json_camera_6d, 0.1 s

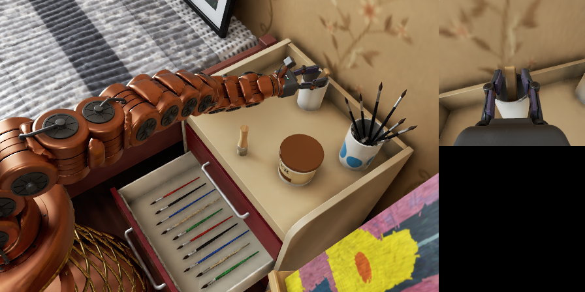R 293 -211 1248, 93 -24 26, 34 81 -47, 38. Camera 1369, 1 -56 -83
{"arm": {"position": [0.293, -0.211, 1.248], "rotation": [0.101, -0.531, -0.841, 0.342, 0.813, -0.472], "gripper": 0.038}}

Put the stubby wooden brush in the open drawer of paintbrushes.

{"arm": {"position": [0.285, -0.211, 1.243], "rotation": [0.101, -0.531, -0.841, 0.341, 0.813, -0.472], "gripper": 0.038}}
